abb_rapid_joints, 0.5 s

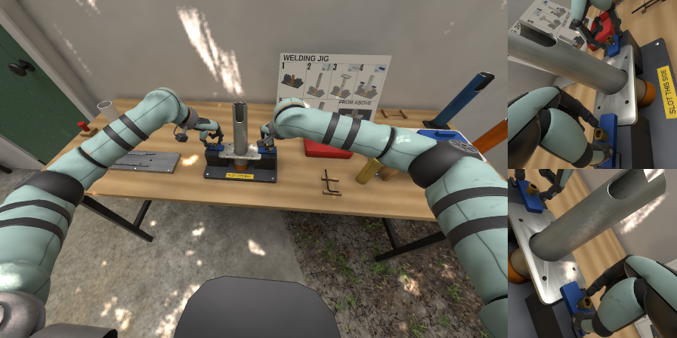R joints 80 35 -68 90 73 -78 73, 568 1 925, 0 -1 -100, 91 42 -1, 15, tips 12 20 104, 13 59 105, 5 36 62. L joints 56 52 -36 91 98 -79 10, 570 185 927, 0 1 -100, -62 78 1, 15, tips 13 -20 104, 13 -58 105, 5 -37 63. Torso joints 236. Base. Head 5 45. Camera 143 7 1353, 61 6 -79, 8 -100 -1
T_ROB_R: MoveAbsJ [80.5,34.8,-67.6,90.2,73.3,-78.1,73.2], vmax, fine, tool0;
T_ROB_R: g_MoveTo 14.6;
T_ROB_R: Set_thumb [12.5,20.3,104.1];
T_ROB_R: Set_index [12.8,58.9,105.5];
T_ROB_R: Set_middle [5.0,36.1,61.9];
T_ROB_L: MoveAbsJ [56.0,51.9,-36.5,91.3,98.2,-78.7,9.5], vmax, fine, tool0;
T_ROB_L: g_MoveTo 15.4;
T_ROB_L: Set_thumb [12.6,-19.6,104.3];
T_ROB_L: Set_index [13.1,-58.3,104.9];
T_ROB_L: Set_middle [5.4,-37.0,62.5];
Set_torso [235.8];
Set_base [0.0,0.0,0.0];
Set_head [4.6,44.7];

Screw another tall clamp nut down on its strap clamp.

T_ROB_R: MoveAbsJ [78.1,30.9,-57.4,68.5,115.0,-75.6,-16.1], vmax, fine, tool0;
T_ROB_R: g_MoveTo 10.7;
T_ROB_R: Set_thumb [13.0,23.9,103.7];
T_ROB_R: Set_index [13.3,53.3,104.5];
T_ROB_R: Set_middle [5.0,36.3,62.0];
T_ROB_L: MoveAbsJ [59.0,49.5,-44.7,104.3,69.9,-101.4,92.4], vmax, fine, tool0;
T_ROB_L: g_MoveTo 9.4;
T_ROB_L: Set_thumb [12.6,-24.6,104.2];
T_ROB_L: Set_index [13.1,-55.3,104.9];
T_ROB_L: Set_middle [5.4,-37.0,62.7];
Set_torso [234.7];
Set_head [4.5,44.8];
